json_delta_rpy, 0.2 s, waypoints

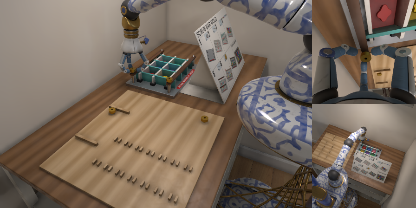R 689 -24 70, 0 9 -100, -76 65 6, 35, tips 0 -25 132, 23 13 132, -22 13 132. Base. Camera 170 684 522, 40 -70 -59, -87 -48 -2

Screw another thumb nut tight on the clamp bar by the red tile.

{"arm": {"position": {"x": -3.7, "y": 2.9, "z": -0.3}, "rotation": {"roll": -1.3, "pitch": -1.3, "yaw": 9.0}, "grip": 0.23, "thumb": {"thumb_x": 0.0, "thumb_y": 1.0, "thumb_z": 0.0}, "index": {"index_x": -1.0, "index_y": 0.0, "index_z": 0.0}, "middle": {"middle_x": 1.0, "middle_y": 0.0, "middle_z": 0.0}}, "base": {"forward": 0.0, "left": 0.1, "turn_left": 0.0}}
